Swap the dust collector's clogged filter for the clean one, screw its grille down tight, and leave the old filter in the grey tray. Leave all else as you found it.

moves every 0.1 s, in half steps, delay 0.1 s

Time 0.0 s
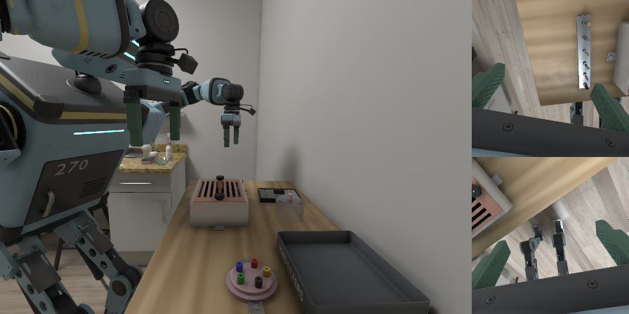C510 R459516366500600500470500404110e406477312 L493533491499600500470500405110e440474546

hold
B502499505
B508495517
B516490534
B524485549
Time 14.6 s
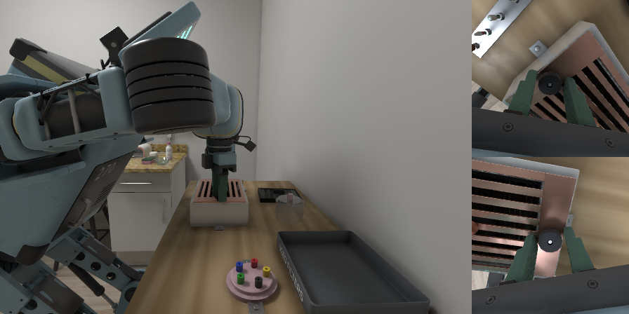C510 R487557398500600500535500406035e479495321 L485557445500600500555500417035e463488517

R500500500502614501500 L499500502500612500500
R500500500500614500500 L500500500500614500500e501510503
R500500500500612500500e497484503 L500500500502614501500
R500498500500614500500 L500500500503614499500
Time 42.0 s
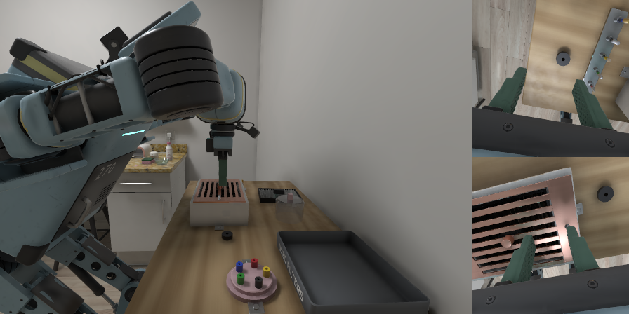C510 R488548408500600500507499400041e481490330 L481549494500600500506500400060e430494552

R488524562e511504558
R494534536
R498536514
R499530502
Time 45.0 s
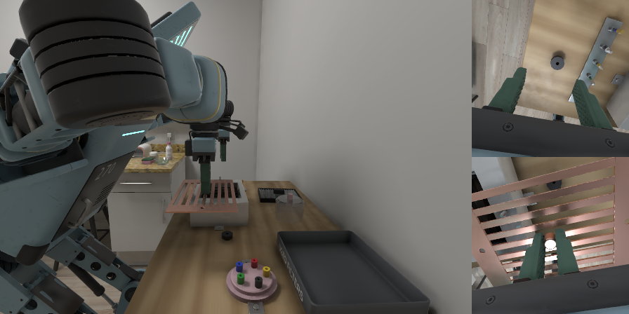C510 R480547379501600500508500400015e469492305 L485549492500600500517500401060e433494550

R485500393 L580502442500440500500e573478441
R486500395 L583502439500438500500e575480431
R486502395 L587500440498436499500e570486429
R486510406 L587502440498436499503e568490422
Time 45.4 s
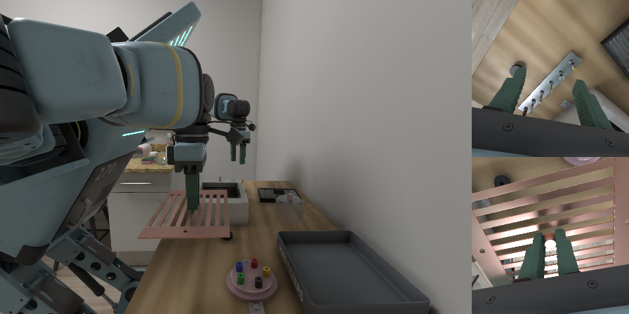C510 R477547357501600500508500400015e451497286 L502549479500600500557500418060e448490538

R488524422 L585502439501436498500
R493544448 L586502438501436498500
R495566474 L585502439498436499500
R499578491 L586504442499436497500
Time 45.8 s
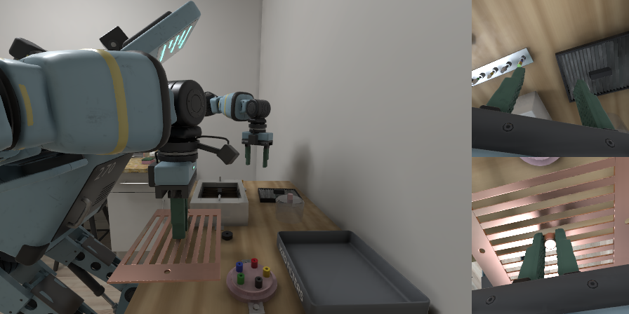C510 R475554342500600500508500400015e435504276 L521550466500600500588500453063e462489520

R501580498 L582508442501440498500
R500572500 L569518452501450498500
R499556502 L548534466498464499500e523520434
R499534502 L528540483498478499500e513520462
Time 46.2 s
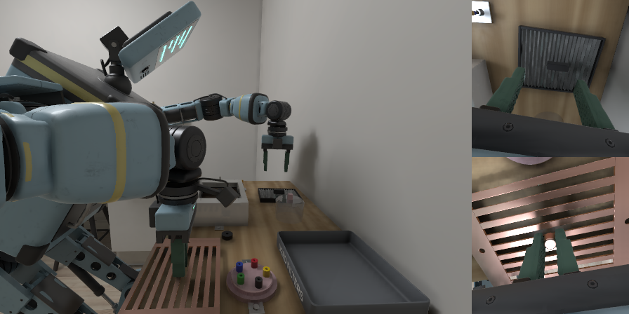C510 R475571341500600500507500400015e434509275 L536553455500600500600500492063e472493499

R499516502 L513534494
R500506500 L502524501
hold
hold
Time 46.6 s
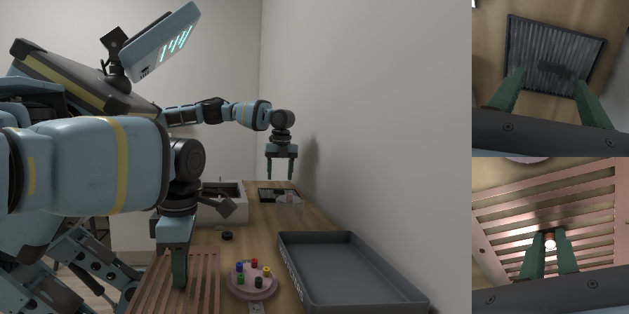C510 R475574342500600500508500400015e435510276 L539559454500600499600500499063e474496494

hold
R500502500500500500525
hold
hold
hold
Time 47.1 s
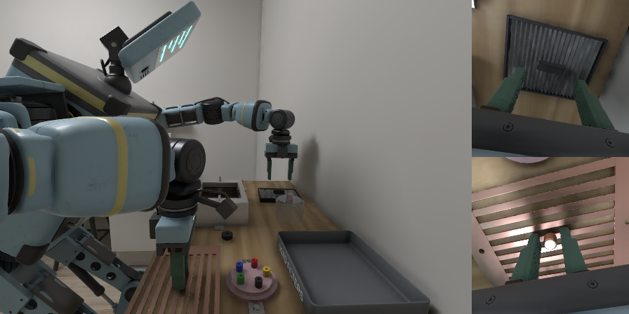C510 R475574342500600500508500400033e435510276 L539559454500600499600500499063e474497495

hold
hold
R500494500
R500482500
R500460500
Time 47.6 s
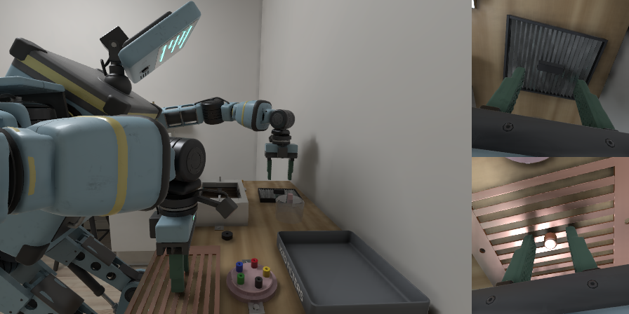C510 R475573342500600500507500400040e435510276 L539559454500600499600500498063e474497495

R500434500
R501416503
R503408510e509470506
R506422528499500502503e534464518
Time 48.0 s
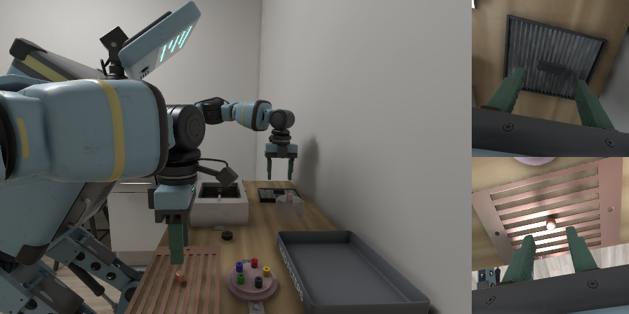C510 R475559342501600500507500400040e434508275 L539559454500600499600500498063e474496495

R508448555e557462530
R511476580499500502503
R514490598
R515500607
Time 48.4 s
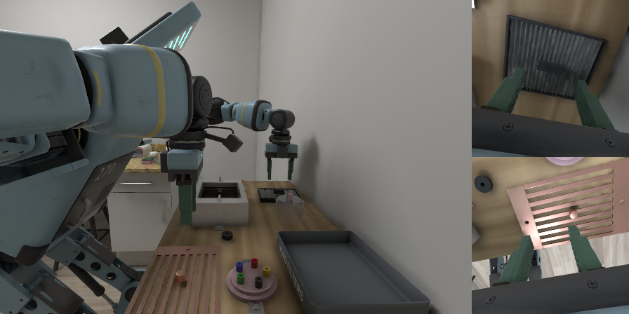C510 R477549355500600499508499400046e445500282 L539559454500600500600500498063e474497495

R517502608e590474582
R515502607503500499505e581476589
R516500606e571480591
R515502607501500498503e566482598
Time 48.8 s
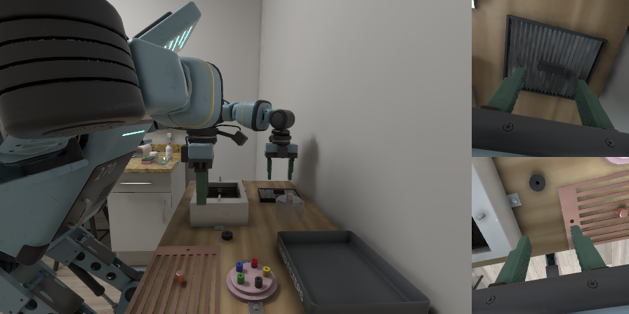C510 R480549378500600500507500400051e465494299 L539559454500600500600500498063e474497495

R515502607e558484601
R515502607500500500503e549488602
R515500607e542496603
R514504603e533498600 L501506498
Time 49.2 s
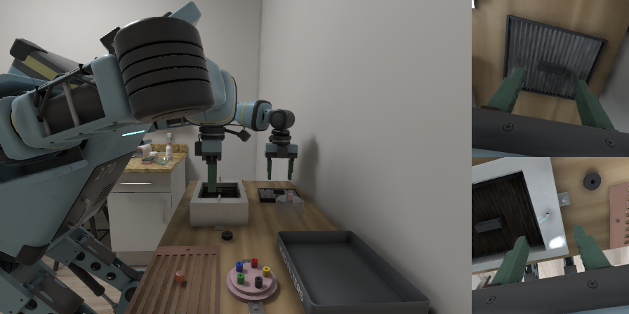C510 R483549401500600499507499400057e478491321 L539559454500600500600500498063e474497495

R515508597e524500594 L501514498
R512520576503500499503 L501528498500500500495
R508538551 L501540498
R505548524 L500546496500502500500
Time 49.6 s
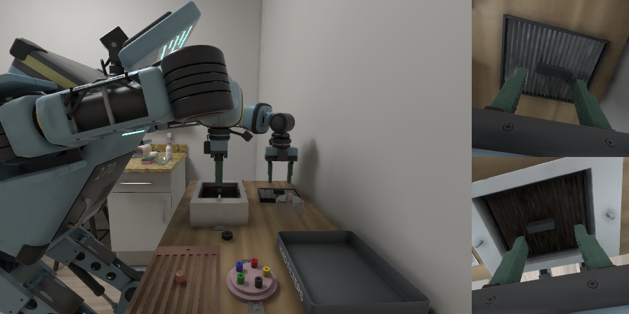C510 R485552420500600500507500400060e484491341 L539563454500600500600500499058e474498494

R503546508 L502540496
R499534502 L500530500
R498520499 L500518500
R498508499 L500510500
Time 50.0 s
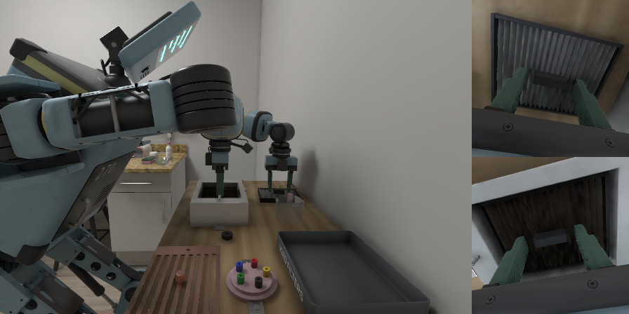C510 R486561422500600500507500400060e485497345 L539571453500600500600500498058e475503494

R501502498
L500502500
hold
hold
R500500500500500500474 L500498500500500500476
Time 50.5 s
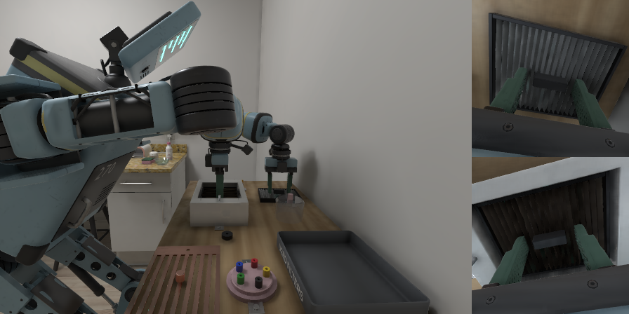C510 R486562422500600501507501400060e485497344 L539572453500600500600500498058e475504494

hold
hold
hold
hold
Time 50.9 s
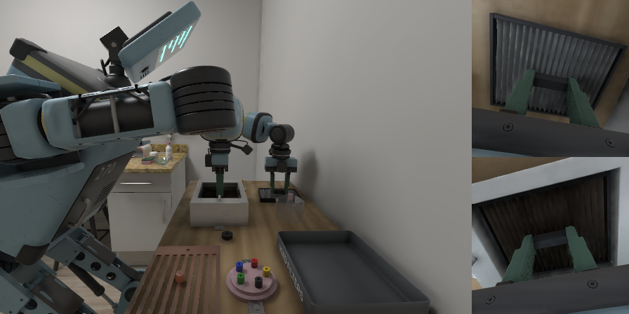C510 R486562422500600501507501400039e485497344 L539572453500600500600500498039e475504494

R500500500500500500493
R500496500500500500504 L500500500500500500493
R500486500 L500500500500500500504
R500468500
R500450500
R503440499e492464499
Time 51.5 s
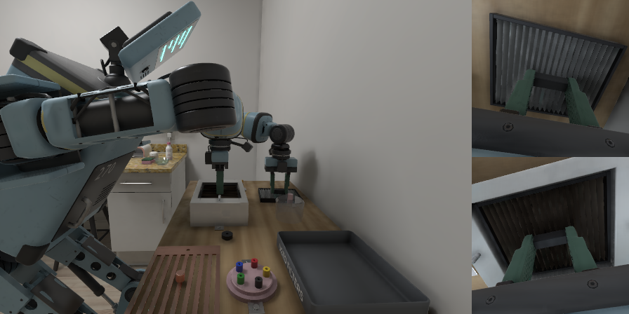C510 R486559422500600501507501400039e485496344 L539572453500600499600500498039e475504494

R507436494
R518448477 L500496500
R538468455 L500488500
R554486436 L500468500500504500500
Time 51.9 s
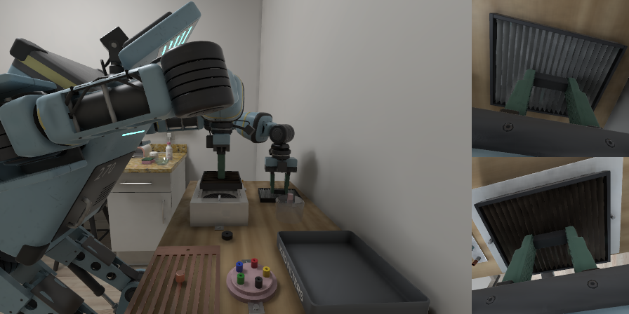C510 R487546420500600501508500400039e483489342 L539572453500600499600500498039e475504494

R563498424 L500444500500514500500e498468499
R567504419 L498422499500528500500e494458500
R570506418e486512445 L496408498502540501500e491454496
R568506417e485510451 L484414491502550501500
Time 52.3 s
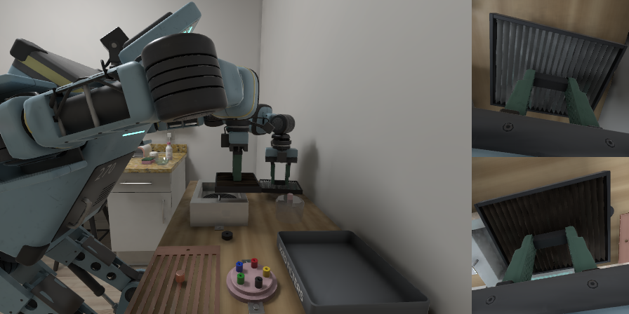C510 R500545405500600501507501400039e481492329 L539561453500600499599500487039e474498494

R571506416498500499500e486512455 L465432479500554500500
R570506418e487514462 L441460465500556500500
R570506418e488512467 L423482456500556500500
R568506417e488508471 L411496449502556501500
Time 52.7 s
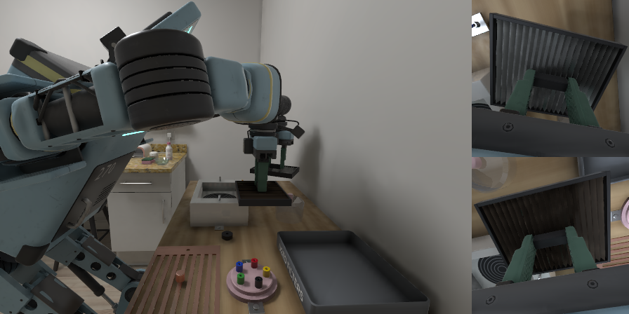C510 R516546387500600500508500400039e478494319 L532546449501600500587499450039e471489497

R568506417 L408500445502556501500
R570506418 L406502445499556502500
R570506418 L406502445499556502500
R567506419 L408502445499556502500e499490493
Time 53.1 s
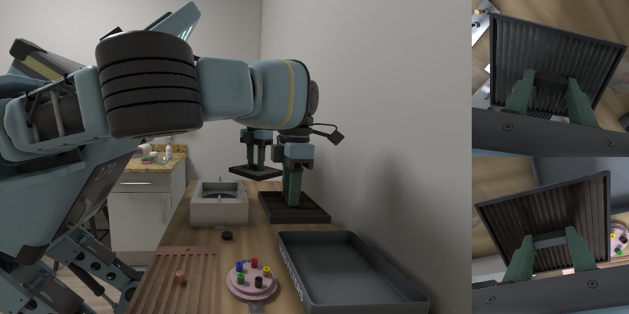C510 R530547370500600500508500400039e476497314 L513546438501600500559500419039e469486501

R566508423 L408502444500556500500
R557518435 L415502448500552500500
R540534454 L427508457501544503500
R524542473498498499500 L449514471501530503500
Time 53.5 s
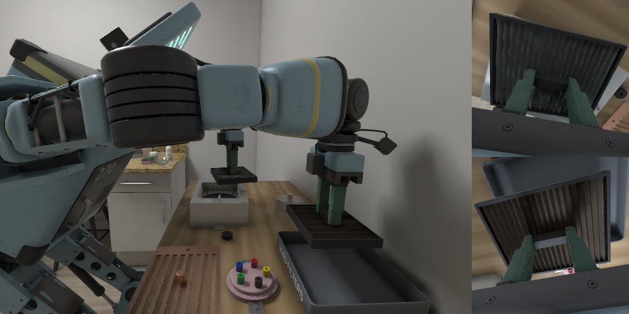C510 R544550353500600501507501400039e477500315 L493546426501600500522499402039e470484499

R511534489 L474514483500516500500
R503522499 L491510494
R499508502
L500502500499500502500
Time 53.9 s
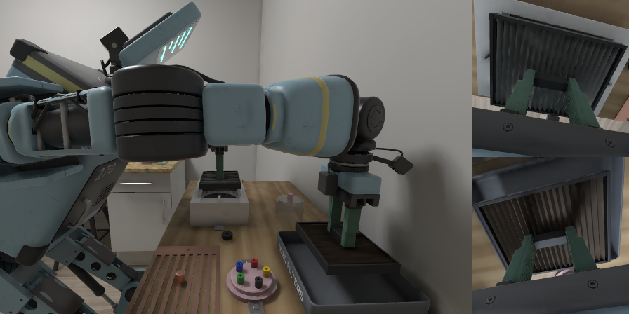C510 R547557350500600500508500400039e478503316 L486548422501600500507500400039e471486497

hold
L500500500500500500500
R499502502 L500502500
R500506500 L498506499
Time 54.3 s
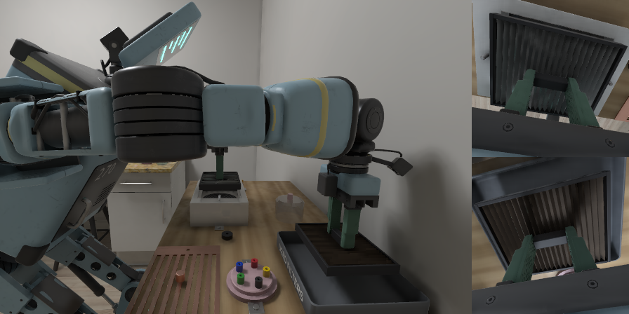C510 R547557350500600500508500400039e478503316 L486549422500600500507500400039e471486497

R500510500 L498510499500502500500
R500512500 L498510499
R500512500 L500510500
R500510500 L500510500e501500498
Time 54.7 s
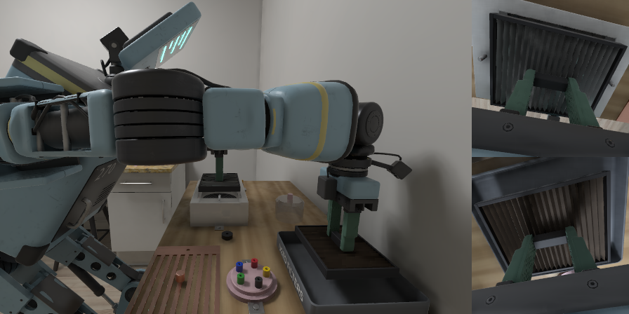C510 R547559350500600500508500400039e478504316 L486551422500600500506500400039e471487497

R500510500 L500510500e501500498
R500510500 L500510500e500500500
R500512500 L500512500
R500510500 L500510500
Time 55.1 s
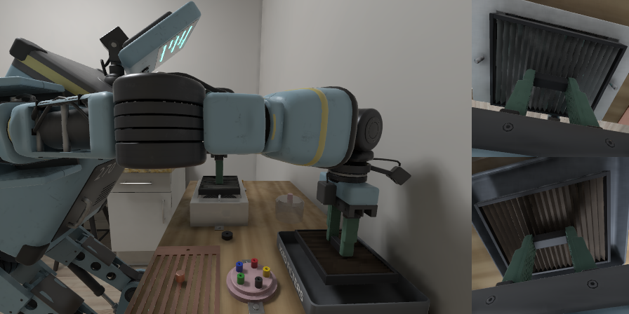C510 R547561350500600500508500400039e478505316 L486553422500600500506500400039e471487496

R500510500 L500510500
R500510500 L500510500
R500510500 L500510500
R500510500 L500510500
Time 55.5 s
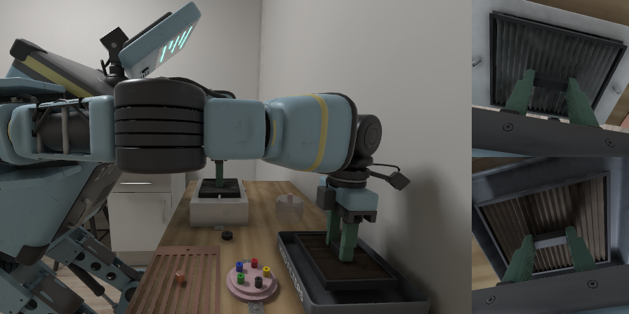C510 R547564350500600500508500400039e478506316 L486555422500600500506500400039e471488496

R500510500 L500510500
R500510500 L500510500
R500510500 L500512500
R500510500 L500512500
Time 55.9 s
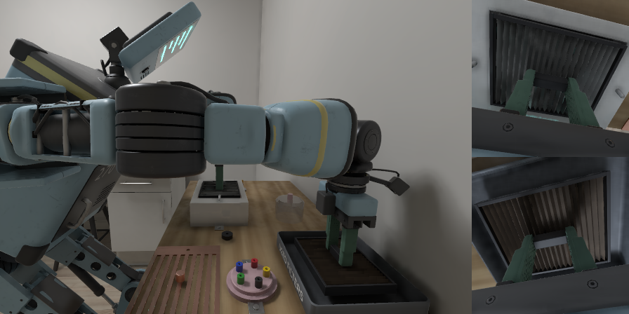C510 R547566350500600500508500400039e478507316 L486557422500600500506500400039e472490496

R500510500 L500510500
R500512500 L500510500
R499512502 L500510500
R500510500 L500510500
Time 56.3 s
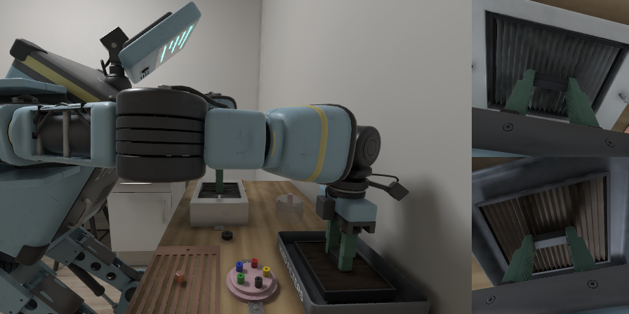C510 R548568350500600500508500400039e478508316 L486560422500600500506500400039e472491496

R500506500 L500510500
L500510500
L500508500
hold
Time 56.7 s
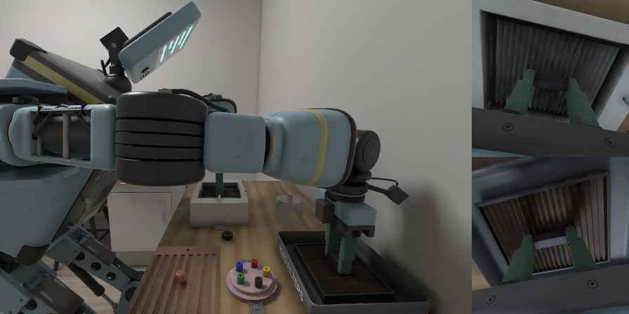C510 R547570350500600500508500400039e478509315 L486562422500600500506500400039e473492496

hold
hold
R500504500500500500519 L500500500500500500519
hold
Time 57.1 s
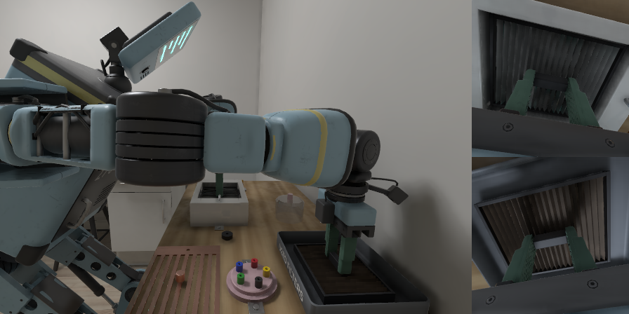C510 R547570350500600501508501400039e478509315 L486562422500600499506499400040e473493496

hold
hold
R500492500 L500494500
R500482500 L500484500
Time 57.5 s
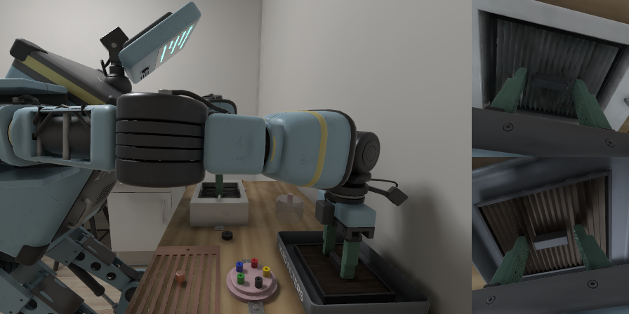C510 R547570350500600500508500400058e478509315 L486562422500600499506499400058e473493496

R500460500e498476499 L500464504
R500434500e497462501 L499446513
R489422500 L497444533
R471428497 L497458561e476474555
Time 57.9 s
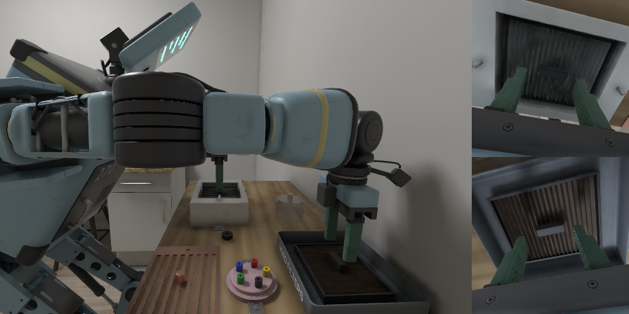C510 R547559350500600501508500400058e478505315 L486554423500600499506499400058e471489498

R447450493500500500497 L493478586502500501497e468486578
R421474492 L494492601e461496592
R404492491499502502497 L492500609
R397498488 L494502610500500500500
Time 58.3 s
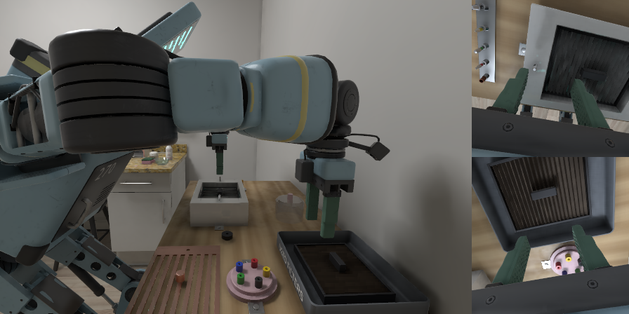C510 R534551349501600500508500400053e471499306 L485549442500600500506500400055e465486513

R394502490 L494502610500500500497
R392504489 L494502612e435516586
R392502489502500501496 L494502612e428514581
R392502489 L494502610e427520574
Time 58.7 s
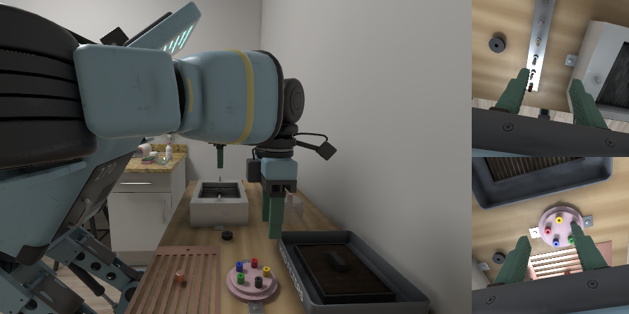C510 R512551346501600500508500400049e459500292 L483550466500600499506499400052e452490534

R392502489501500503497 L493508607e426522565
R392502489 L494514601
R396506490 L495516582
R404514491 L496514557
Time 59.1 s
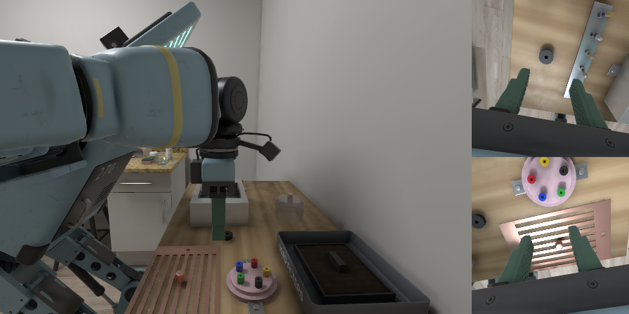C510 R489551343501600500508500400046e445502281 L482552488500600499506499400052e436494548

R428528492 L498508532
R455548495
R477552497 L501500503
R492542499
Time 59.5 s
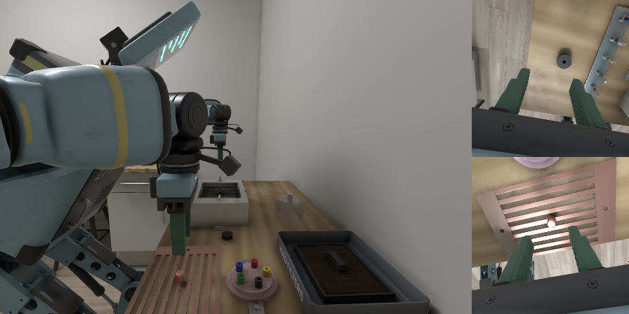C510 R475558342500600500507500400046e435506276 L481554494500600499506499400052e430497552

R498524499
R500510500
hold
hold
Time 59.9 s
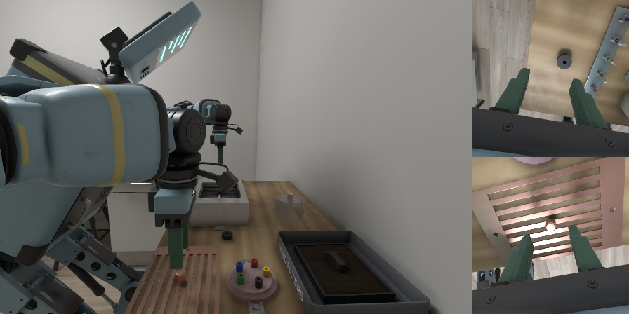C510 R475563342500600500508500400046e434508275 L481553494500600500506500400052e430497552

R500508500500500500497e502494501
R500518500
R502530501
R500540500500500500497 L500502500
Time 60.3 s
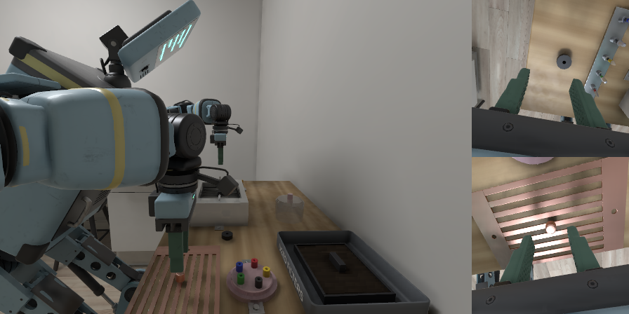C510 R475565342500600500507500400043e434508275 L481553494500600500506500400052e430497552

R500540500
R500534500
R500522500
R500512500
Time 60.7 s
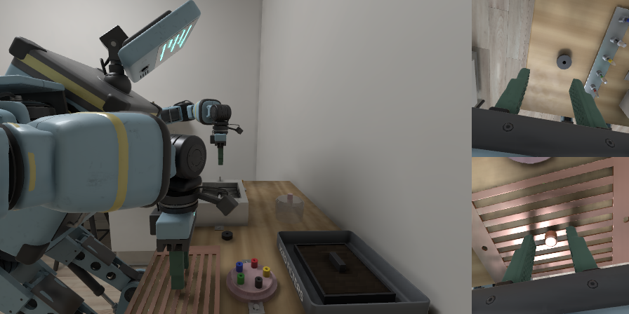C510 R475573342500600500507500400040e435510276 L481554494500600500506500400052e430497552

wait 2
R500500500
hold
R500500500500500500460
hold
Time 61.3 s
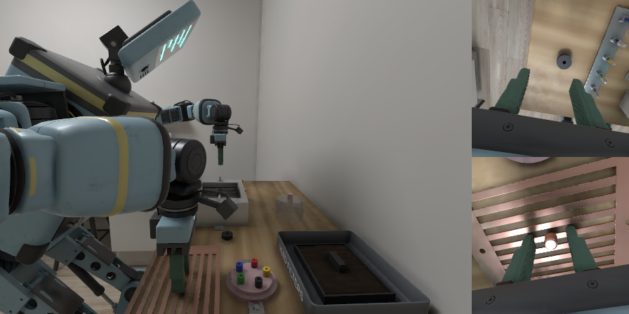C510 R475574342500600500507500400040e435510276 L481554494500600500506500400052e430497552

hold
hold
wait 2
R500498500
R500490500
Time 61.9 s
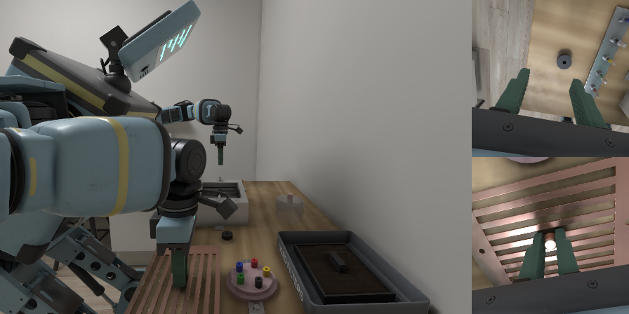C510 R475574342500600500507500400015e435510276 L481554494500600500506500400052e430497552

R500476500
R500450500
R500426500
R501408503
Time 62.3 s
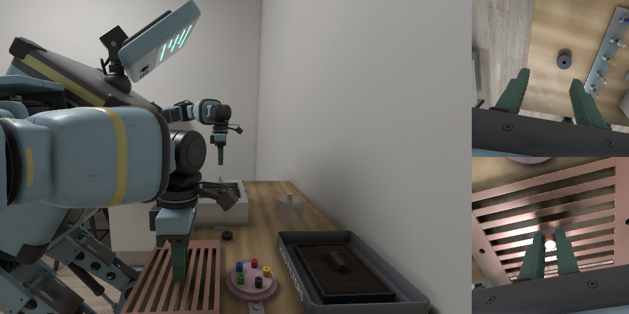C510 R475569342500600500507500400015e434509275 L481554494500600500506500400052e430497552

R501402507e509468506 Le501500498
R504418527e530462516
R508440551
R513468579
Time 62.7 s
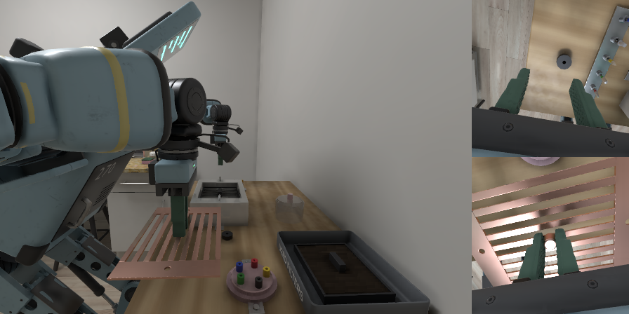C510 R475550344500600500507500400015e437503277 L481554494500600500506500400052e430497552

R514490598
R514500609e595466575
R515500612e589466584
R517498613e584470592
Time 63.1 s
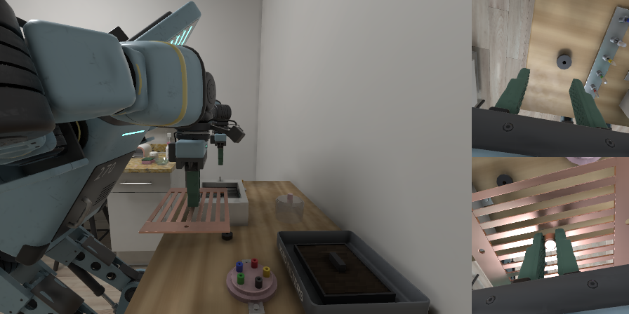C510 R478546364500600500507500400015e455496289 L481554494500600500506500400052e430497552

R516500610e575478597
R516500610e567484601
R516500610e558484603
R515500612e550488606
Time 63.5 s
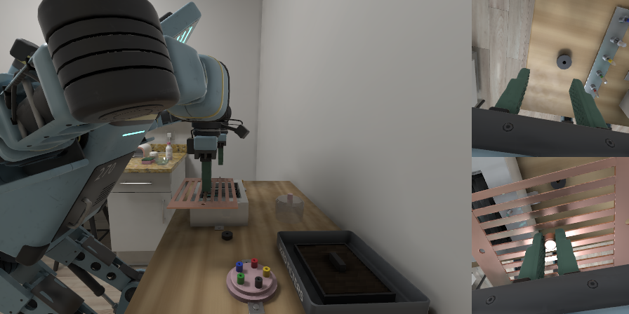C510 R481546387500600500507500400015e472491310 L481553494500600500506500400052e430497552

R516500610e541492607
R516502606e532496603
R515506597501500498500e524500596
R510516571e515506569
